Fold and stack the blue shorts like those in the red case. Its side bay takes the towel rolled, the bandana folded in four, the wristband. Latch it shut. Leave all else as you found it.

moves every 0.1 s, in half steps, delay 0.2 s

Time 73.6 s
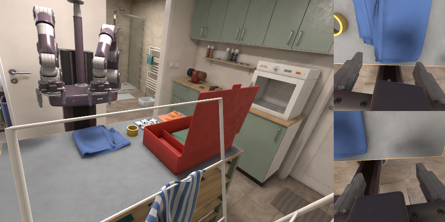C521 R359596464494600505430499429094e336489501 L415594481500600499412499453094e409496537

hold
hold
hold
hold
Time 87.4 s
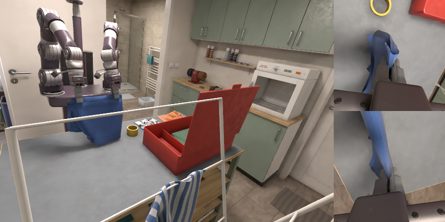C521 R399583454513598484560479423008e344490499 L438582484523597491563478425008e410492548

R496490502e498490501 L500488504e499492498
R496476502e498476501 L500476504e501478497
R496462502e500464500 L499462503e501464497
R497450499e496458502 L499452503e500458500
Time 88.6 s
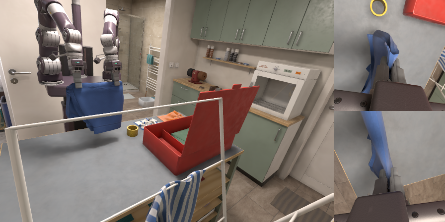C521 R399563454513598484560479423008e344473500 L438562484523597491563478425008e410475549

R496458500e500460500 L500460504e499462498
R496464502e502460499 L500466504e500462496
R498478501e505468497 L500478504e501468493
Re504484498
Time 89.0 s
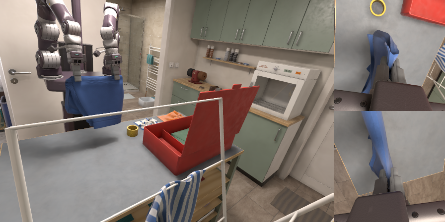C521 R399555454513598484560479423008e344464500 L438553484523597491563478425008e410466549

hold
R496498502
hold
hold
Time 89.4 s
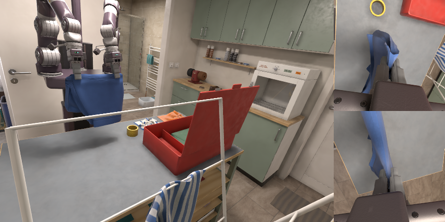C521 R399553454513598484560479423008e344460499 L438552484523597491563478425008e410462548

R496498502
B500501500
B501507500
B502515500
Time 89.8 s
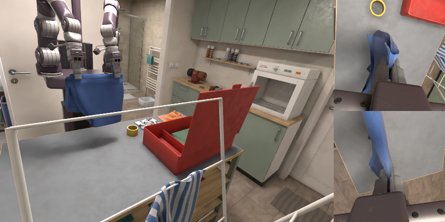C521 R399553454513598484560479423008e344460499 L438552484523597491563478425008e410462548

B503524500
B504532501
B506541501
B506547501
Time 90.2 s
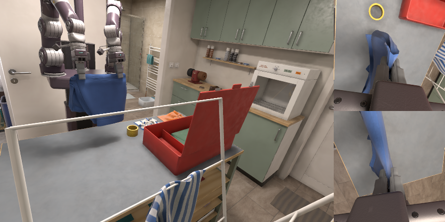C521 R405553457514598484560479423008e349460502 L443552488523597491563478425008e415462551

B507553501
B508559501
B508563501
B508566501
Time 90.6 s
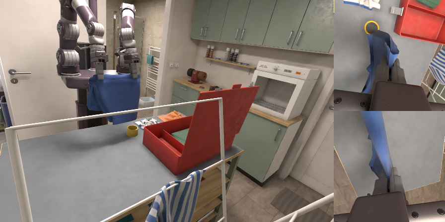C521 R424553469514598484561479423008e366460512 L462552499523597491563478426008e432462561

B509569501
B510570501
L502498504502500499500 B509571501
B509570501
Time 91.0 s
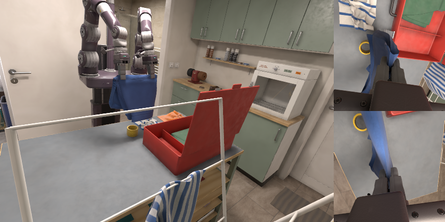C521 R449553484513598484561479423008e391460527 L488552514523597491563478426008e457462576

B509568501
B509565501
B508561501
B507557501
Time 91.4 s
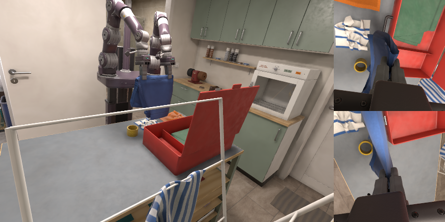C521 R476553499513598484561479424008e417460542 L514552530523597492564478426008e483462591

B507551501
B506544500
B505537500
B504530500
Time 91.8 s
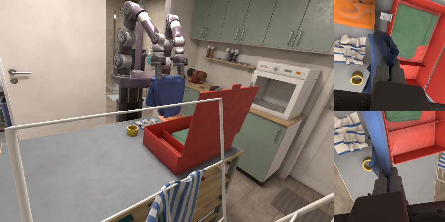C521 R497553512513598484561479424008e439460555 L535552542523597492564478426008e504462604

B503521501
B501512501
hold
hold
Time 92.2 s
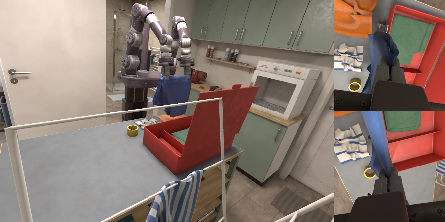C521 R507553518513598484561479424008e450460561 L545552548523597492564478426008e516462611

hold
hold
hold
hold
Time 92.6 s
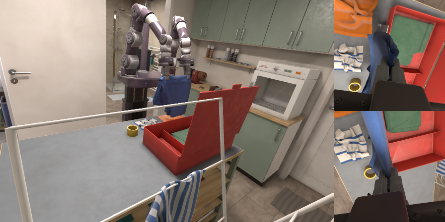C521 R506553517514598484561479424008e451460562 L544552548523597492564478426008e516462611

hold
hold
hold
R496498502500500500500 L496498502500500500500
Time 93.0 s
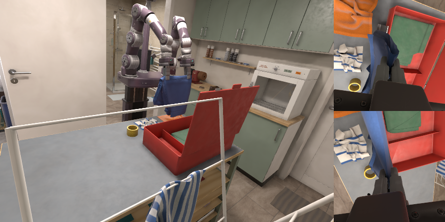C521 R507553518513598484561479424008e451460562 L545552548523597492564478426008e516462611

hold
R499498503
hold
hold
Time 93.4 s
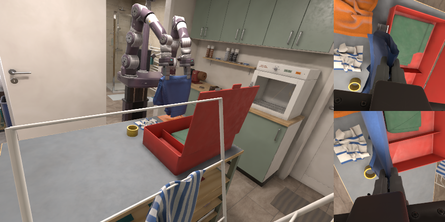C521 R506553518514598484562479424008e451460562 L544552548523597492564478426008e516462612

L499498503
hold
hold
hold
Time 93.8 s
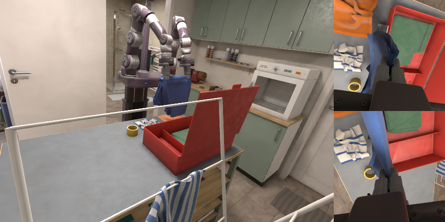C521 R506553518514598484562479424008e451460562 L544552548523597492564478426008e516462612

hold
hold
hold
hold
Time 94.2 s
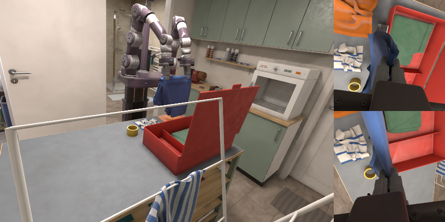C521 R506553518514598484562479424008e451460562 L545552548523597492564478426008e516462611

hold
hold
hold
hold
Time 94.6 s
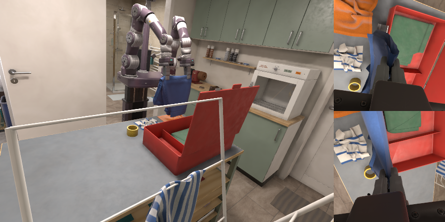C521 R506553518514598484562479424008e451460562 L544552548523597492564478426008e516462612

hold
hold
hold
hold
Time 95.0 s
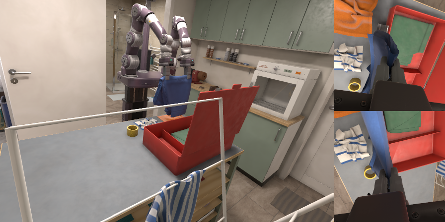C521 R506553518514598484562479424008e451460562 L544552548523597492564478426008e516462612

hold
R500498500 L501498502
R512498496497500499500 L512498496499500498500
R522498491496502497500 L523500493496500497500
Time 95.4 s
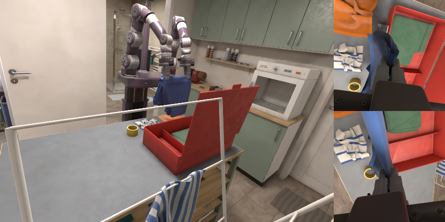C521 R507553518514598484562479424008e451460562 L545552548523597492564478426008e516462611

R530498489496502497500 L530500489496502497500
R534498487496500497500 L536498486496502497500
R537500484496500496500 L539498485496500496500
R538498483495502494500 L539500485495500494500
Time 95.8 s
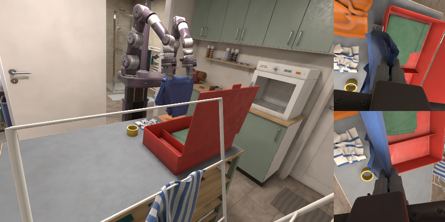C521 R512553515515597483561477424008e454461560 L549552546524596489563476426008e518463610

R540498482493502495500 L540500482495502494500
R542498481493502495500 L544498480495502494500
R546498479493500495500 L547498478495500494500
R546498477493500495500 L546498477493500495500
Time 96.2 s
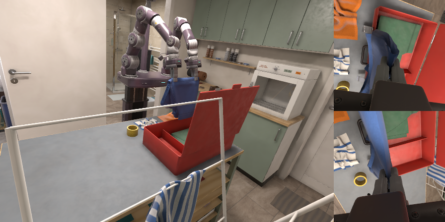C521 R520553511518596479560472425008e459463557 L558552541527595486562471427008e520464607

R547498474493502495500 L547498474493502495500
R546498472492502493500 L548498471492502493500
R547498469492500493500 L547500469494500492500
R546500468492500493500 L547500469492500493500
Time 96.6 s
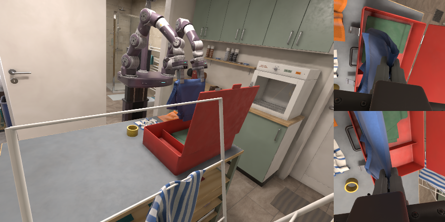C521 R530553506521595475558467426008e466466554 L568552536530594481561466428008e524466603

R546500466491502491500 L547498465491500491500
R546500463489502492500 L546498463491500491500
R545500460489502492500 L546500461491500491500
R545500460488500490500 L546502459488500490500
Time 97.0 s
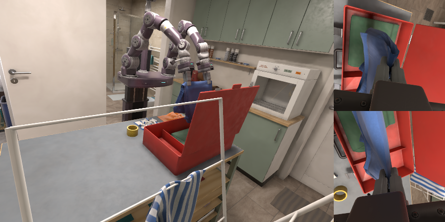C521 R540554498525592469557461428008e472470550 L579552528534591476559459430008e529469598

R546502457488500490500 L546502459488500490500
R546504457488502490500 L546502459488500490500
R546504457488502490500 L546504457488502490500
R544506458487500488500 L544506458488500490500
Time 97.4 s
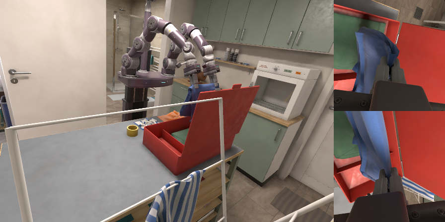C521 R550555489530588463554453431008e479475546 L588553519539587470557451434008e534473592

R541508457488500490500 L542508459488500490500
R539508458488502490500 L540508460490500489500
R536508460489502492500 L537510461491500491500
R531510464491500491500 L533510463491500491500
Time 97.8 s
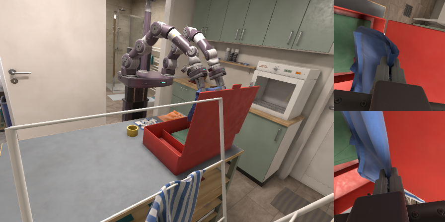C521 R560557479535583457551444435008e485482541 L598555510544582464554443438008e538479586

R528512466492500493500 L529512465492500493500
R524516468493502495500 L527514469493500495500
R523522470495502494500 L523520470495500494500
R521528471495500494500 L522526473495502494500
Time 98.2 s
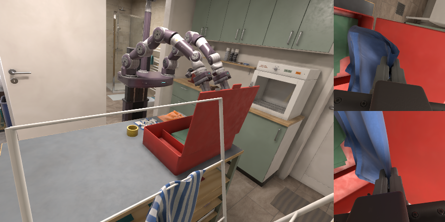C521 R567560471538579452549439438008e490489537 L605559501548578460552438441008e542486580

R519530475496500496500 L519532475496502496500
R518532478496502496500 L517534476496500496500
R516534478496502496500 L516534478496500496500
R513534482 L513532482
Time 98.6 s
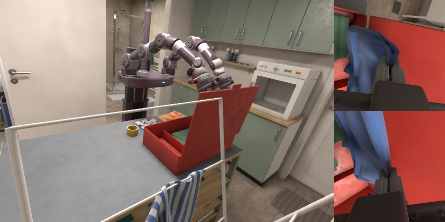C521 R572566465540577450547436440007e494497533 L609565495549576457550435443008e546493576

R512530485496500497500 L512530485496500497500
R509526487 L509526487
R504514494 L505516493
R500502500
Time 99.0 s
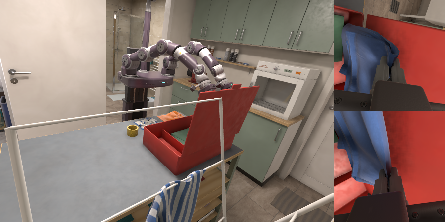C521 R575574461541575448546434441007e497505530 L613572491550574456549433444008e549501572

hold
hold
R496498502 L496496502499500498500
hold
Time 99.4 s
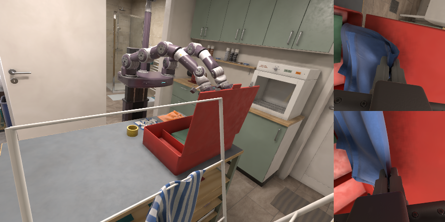C521 R576575460541575448546434441007e498508529 L613574490551574455549433444008e549503571

hold
R496496502499500498500
hold
hold
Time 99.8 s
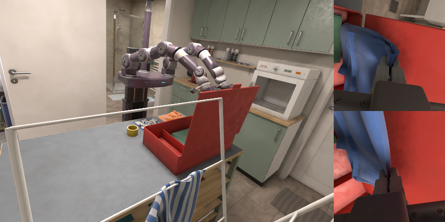C521 R576576460541575448546434441007e498508529 L613574490551574455549433444008e549503570

hold
hold
hold
hold
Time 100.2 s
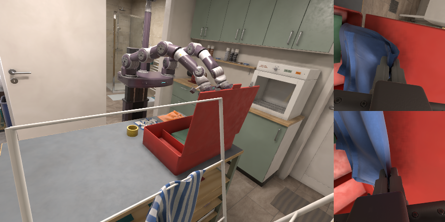C521 R575575460542575448546433441007e498508529 L613574490551574455549433444008e549503570

hold
hold
hold
hold
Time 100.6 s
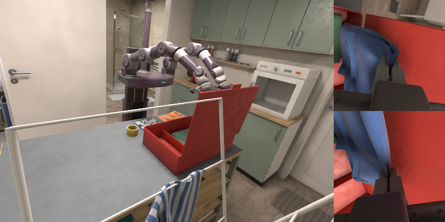C521 R575575460542575448546433441007e498508529 L613574490551574455549433444008e549503570

hold
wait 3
R503502496497500499500 L503502496499500498500
R506508490496500497500 L507508492496500497500
R509514487496500497500 L510512488496500496500
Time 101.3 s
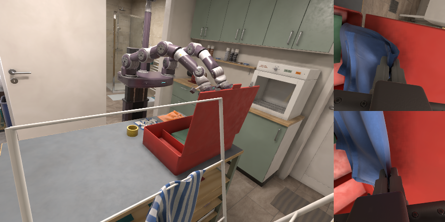C521 R576575460542574448546433441007e498508529 L613574490551573455548432444008e549503570

R507514487496500497500 L510514488
R506514490496502497500 L506514490496500497500
R504514494 L504516494
R501520497 L501518497
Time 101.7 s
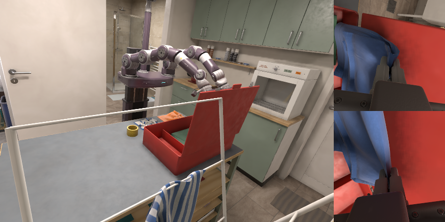C521 R578579457543573447545432443007e499513527 L616577487552572454547431445008e551508569

R498520501 L498520501
R496526502500500500500 L497524504501500502500
R496526504503500501500 L497526504504500503500
R494526505504500503500 L496526504504500503500
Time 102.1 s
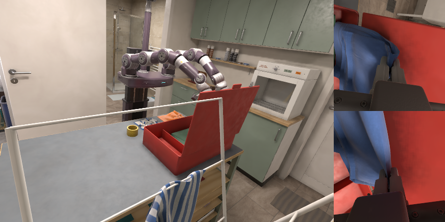C521 R579584456543573446544431442007e500518526 L616582486552571453547430446008e551512567

R494522505504498503500 L494522505504500503500
R489516510504500504500 L490518512504500504500
R486516516505500506500 L488514515506500504500
R482514522507500505500 L483512520507500505500
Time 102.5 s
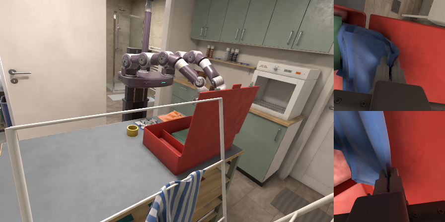C521 R578589457541575449546434441007e501521526 L616588487550574456549434443008e552516566

R479514524507500505500 L480512523507500505500
R479514524508500507500 L479512524508500507500
R479514524509500509500 L479516524508500507500
R480516523508500507500 L480516523508500507500
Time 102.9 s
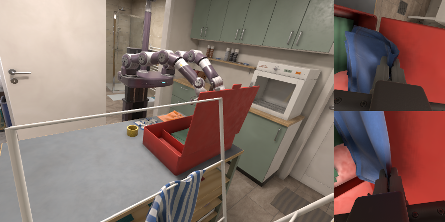C521 R575593461538579452549439437007e501519526 L613591491547579460551439440008e552515567

R482518522510500506500 L482518522508500507500
R484520522510500506500 L483520520510500506500
R481520521508500507500 L483520520510500506500
R481522521508500507500 L483520520508500507500
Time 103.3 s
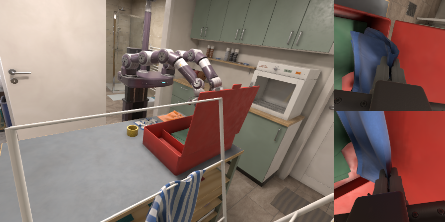C521 R572597466534584458552446433007e501518527 L609596495543583465554445436008e552513567

R481522521508500507500 L481520521508500507500
R482522522508500507500 L481522521508500507500
R482522522508500507500 L482522522508500507500
R482522522510500506500 L482522522508500507500
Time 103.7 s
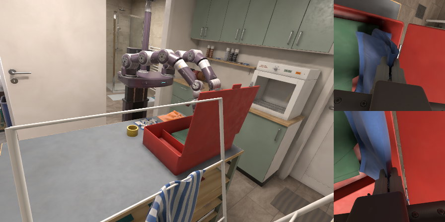C521 R568602470529588463554453430007e501518527 L606601499539587471557452433008e552514567

R480522523510500506500 L481520521508500507500
R479522522508500507500 L481522521510500506500
R480522523508500507500 L480522523510500506500
R480522523508500507500 L480522523508500507500
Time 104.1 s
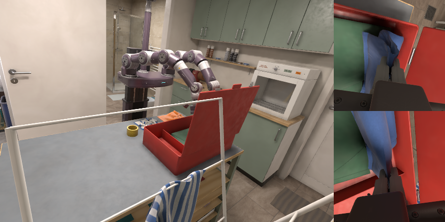C521 R565608474525592469556460427007e501519527 L603606503534591476559460430008e552515567

R480522523508500507500 L480522523508500507500
R480522523510500506500 L480522523508500507500
R480522523510500506500 L480522523507500505500
R479520522508500507500 L482522522507500505500
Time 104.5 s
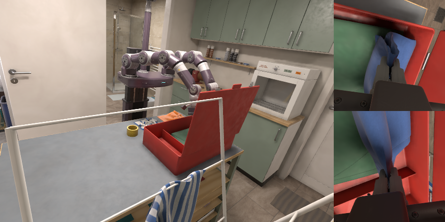C521 R561613479520595475558468425007e501520527 L599611508530594482561467428008e552516566

R480520523507498505500 L481520521507500505500
R480520523507500505500 L480518523507500505500
R480518523507500505500 L479518524507500505500
R480518523507500505500 L480518523507500505500
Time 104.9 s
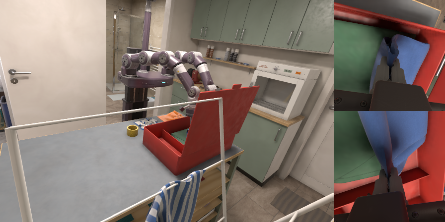C521 R558618483516597481560475424007e502521527 L596616512526596487562473426008e552517566

R480516523506500504500 L480518523507500505500
R479516524504500504500 L480516523504500504500
R480516523505500506500 L480514523504500504500
R480516523507500505500 L480514523504500504500
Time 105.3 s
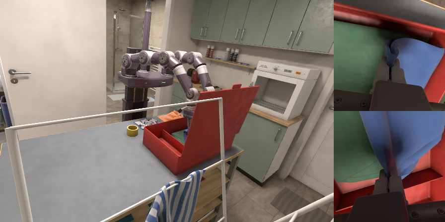C521 R554622488513598485560480423007e502521527 L592621517522597492563479425008e552518566

R480514523506500504500 L480514523506500504500
R480512523504500503500 L482512522506500504500
R480512523504500504500 L480512523504500504500
R482512522504500504500 L480512523504498504500
